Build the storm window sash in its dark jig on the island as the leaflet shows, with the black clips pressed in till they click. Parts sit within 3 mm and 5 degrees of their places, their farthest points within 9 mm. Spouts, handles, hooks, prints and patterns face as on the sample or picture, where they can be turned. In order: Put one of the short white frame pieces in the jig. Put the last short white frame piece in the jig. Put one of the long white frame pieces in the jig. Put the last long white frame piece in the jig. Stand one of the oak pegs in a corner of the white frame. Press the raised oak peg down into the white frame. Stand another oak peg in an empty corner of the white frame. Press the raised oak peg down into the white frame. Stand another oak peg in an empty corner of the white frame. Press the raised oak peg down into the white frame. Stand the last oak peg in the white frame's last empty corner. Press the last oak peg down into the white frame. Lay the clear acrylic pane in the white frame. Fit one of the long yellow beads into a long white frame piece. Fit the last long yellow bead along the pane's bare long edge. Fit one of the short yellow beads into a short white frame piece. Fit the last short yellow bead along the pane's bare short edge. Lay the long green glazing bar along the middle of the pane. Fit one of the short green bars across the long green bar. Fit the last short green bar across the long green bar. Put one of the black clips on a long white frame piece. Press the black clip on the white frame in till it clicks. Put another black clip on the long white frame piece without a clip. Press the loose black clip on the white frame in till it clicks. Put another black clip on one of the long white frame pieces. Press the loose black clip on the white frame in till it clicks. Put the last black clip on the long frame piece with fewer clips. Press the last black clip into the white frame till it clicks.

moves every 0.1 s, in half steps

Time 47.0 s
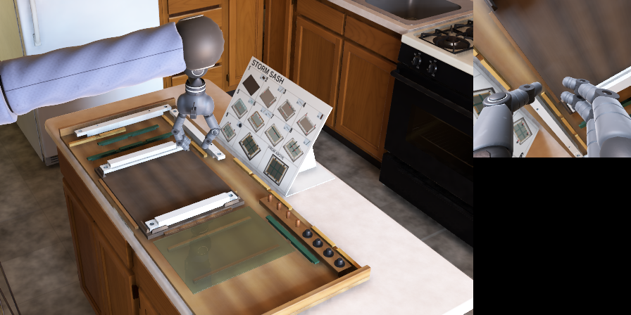C533 R472760674498600502400497509036t500470677i515529678m485529678e478634575

R493496591501464498500
R494496590501464498500
R495498591500464497500e455498591
R494498590500464497500e449500597
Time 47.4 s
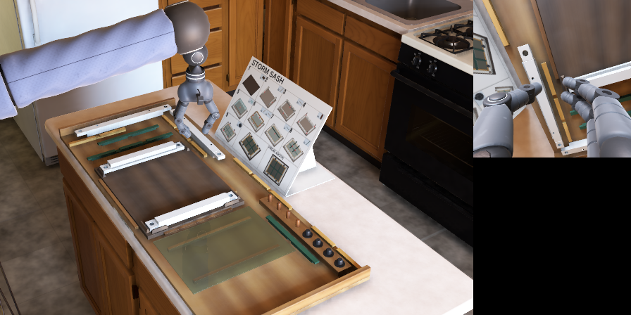C533 R471760697498600501403499477036t500470677i515529678m485529678e470633595

R493498591500464497500e445506596
R493504587502464497500e444510590
R494524570502472497500e452528576
R496542546501480498500e464538556
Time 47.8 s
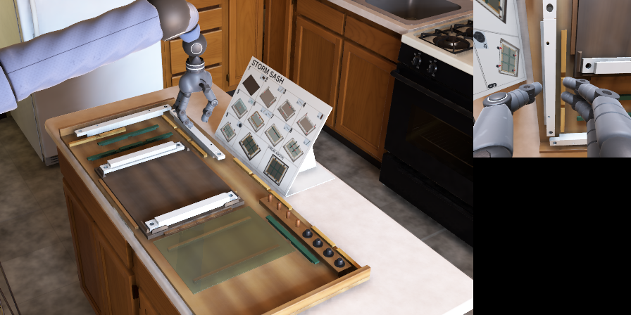C533 R470762716499600500412499453036t500470677i515529678m485529678e458635614

R498540523501490498500e478540536
R498528506e493528512
R498512499e498520506
R497502498e499510502
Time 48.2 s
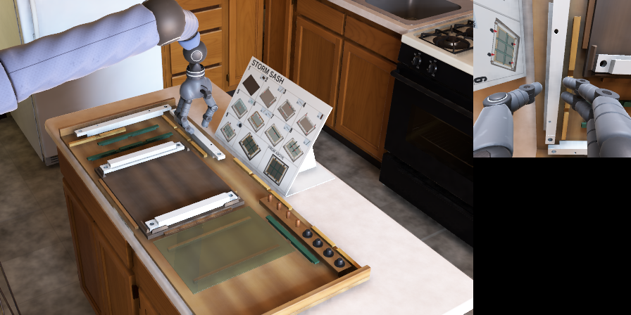C533 R470769719500600500414500449036t500470677i515529678m485529678e455640618

Re496506505
hold
hold
hold
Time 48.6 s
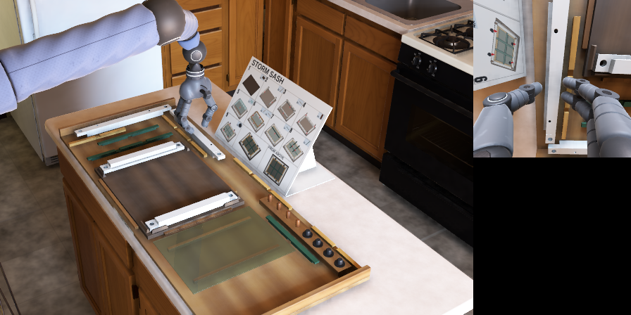C533 R470769719500600501414500449036t500470677i515529678m485529678e455639618

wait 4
R496498499
hold
hold
hold
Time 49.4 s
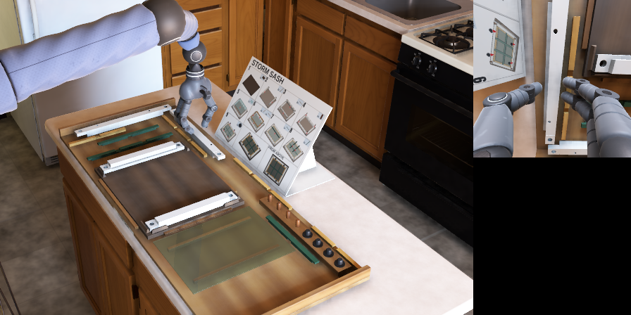C533 R470769719500600501414500449036t500470677i515529678m485529678e455639618

R497506498
R497514498
R496516499
R496514499
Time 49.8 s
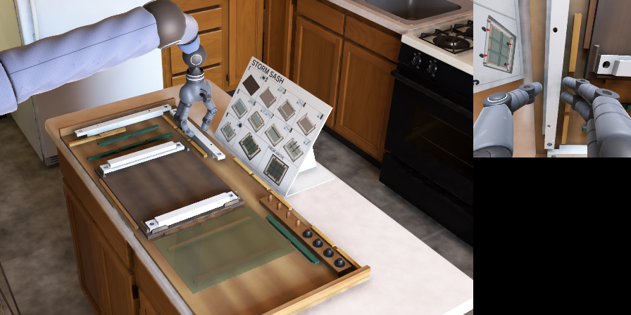C533 R470773719500600500414500449036t500470677i515529678m485529678e456641618

R499506502
R503500502
R505496504
R506496505
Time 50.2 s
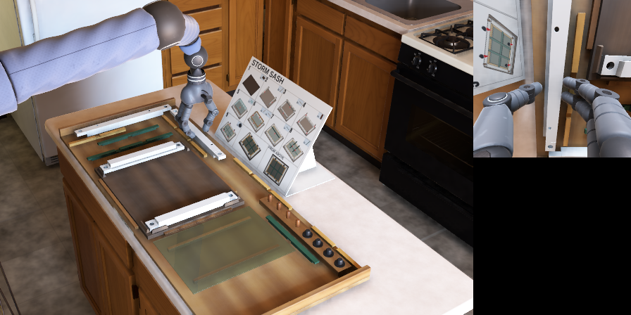C533 R471773719500600500414500449036t500470677i515529678m485529678e455642619

R500496503
R491498499
R490502497
R494504498
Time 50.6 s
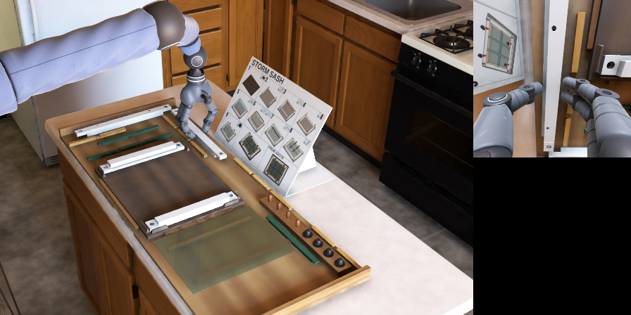C533 R471774719500600501414500449036t500470677i515529678m485529678e455643619

hold
hold
Rt500506500i500495500m500494500
hold
Rt500506500i500495500m500494500
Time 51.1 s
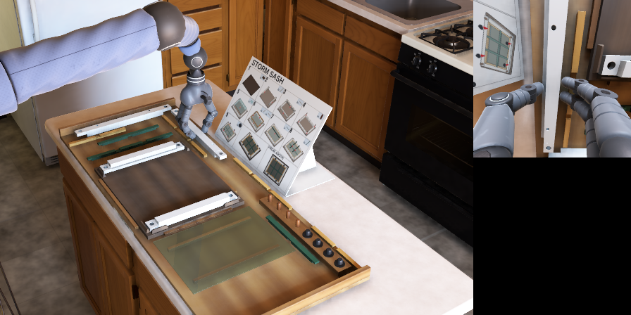C533 R471774719500600501414500449029t500474677i515526678m485525678e455643619

Rt500506500i500495500m500494500
Rt500506500i500495500m500499500
Rt500501500i500495500
Rt500507497i500495498m500493497
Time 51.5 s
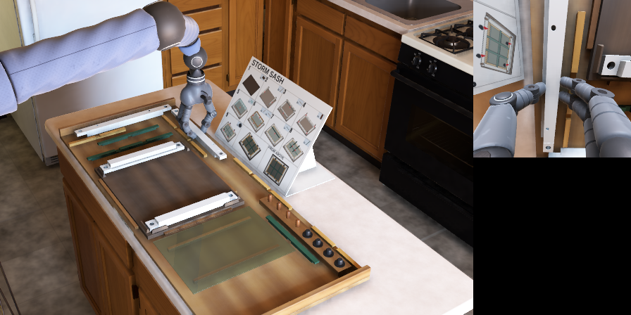C533 R471774719500600501414500449023t500477678i515523679m485523679e455643619

Rt500514494i500489496m500486495
Rt500521491i500485494m500483494
hold
hold
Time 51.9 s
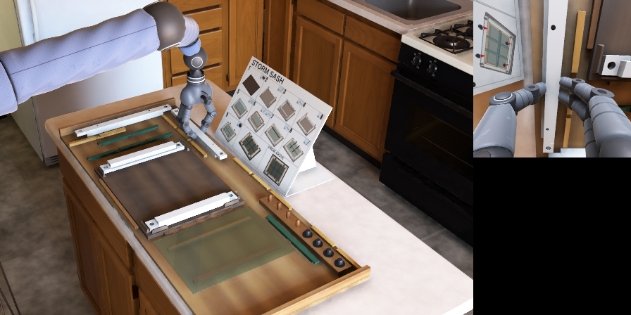C533 R471774719500600500414500449020t500479676i515521678m485521678e455643619

hold
R497486500
R497472498
R493450490
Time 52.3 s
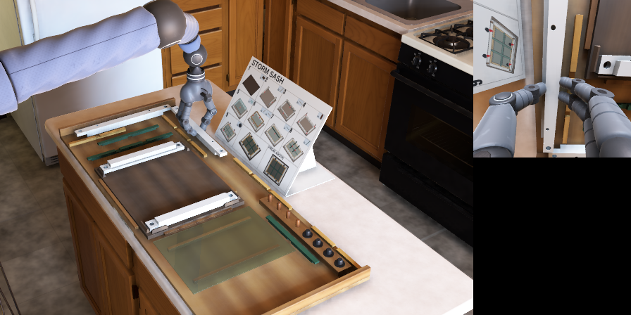C533 R471770719500600501414500449020t500479676i515521678m485521678e456641618

R485434479
R474438454
R460456429500498500500
R452478413e542470426
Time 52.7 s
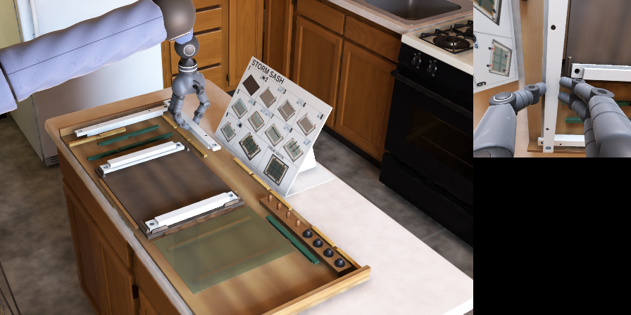C533 R464759707501600502414502448020t500479676i515521678m485521678e462631606

R450492406
R448498405
R448498405
R446500404499498502500e531492431
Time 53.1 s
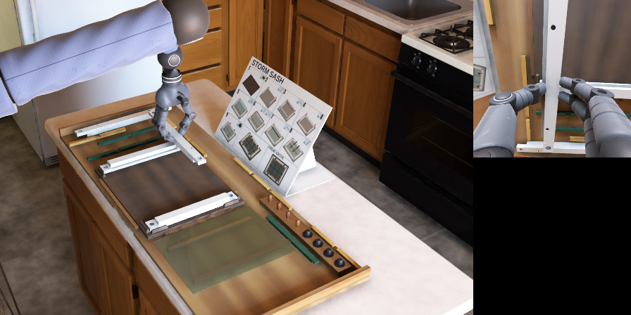C533 R454759685501600502414502448020t500479676i515521678m485521678e471627589

R446500404e526494437
R448498402e524496436
R449498403e523496435
R448498405
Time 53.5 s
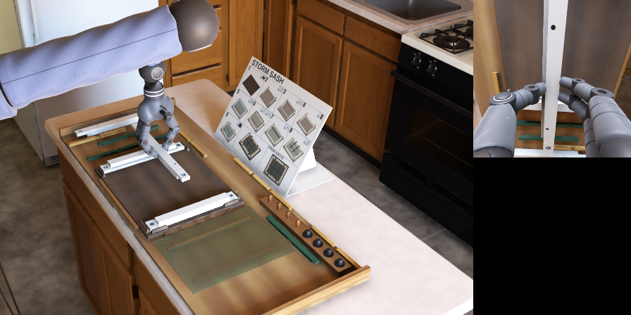C533 R444759666501600502415502448020t500479676i515521678m485521678e477624574

R448498405496498502500
R448498405
R448498405e514500443
R447500407e512498447
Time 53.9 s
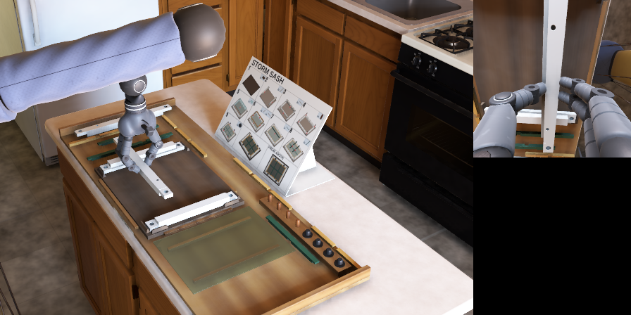C533 R432759642501600501415501447020t500479676i515521678m485521678e480623561

R449502411e512504447
R459518428499498502500e511520458
R472534450e509530477
R484536474
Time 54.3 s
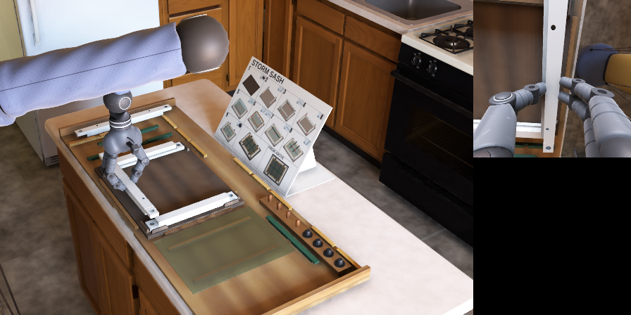C533 R425763628500600501416501446020t500479676i515521678m485521678e483626553

R493526492
R497512500
R497502500
hold
